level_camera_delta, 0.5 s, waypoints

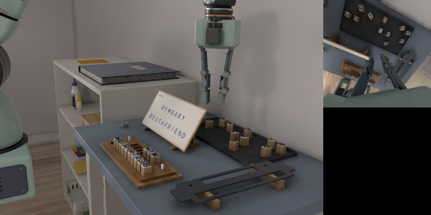R 130 185 788, -1 100 0, 92 1 -40, 25. Base. Camera 333, 0 26 96, 100 0 0

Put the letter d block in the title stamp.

R557571500500536499500 B500500500
